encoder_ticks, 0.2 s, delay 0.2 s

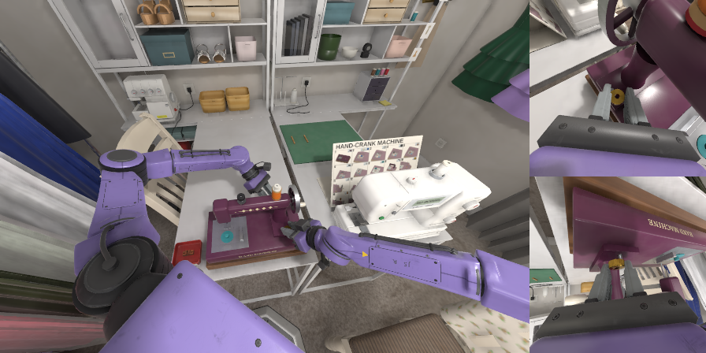R joints 96 20 60 114 36 26 -133, 406 121 136, 21 70 -68, -96 29 0, 25. L joints 85 69 74 97 -27 -67 112, 484 233 135, -2 -71 -70, -100 3 0, 25. Torso joints 765. Base. Camera 118 42 720, 58 35 -74, 52 -85 0
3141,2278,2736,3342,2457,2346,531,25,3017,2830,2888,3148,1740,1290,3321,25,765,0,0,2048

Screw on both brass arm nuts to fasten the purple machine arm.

3144,2235,2735,3310,2480,2331,531,0,3019,2823,2880,3171,1702,1376,3357,1,765,0,0,2048
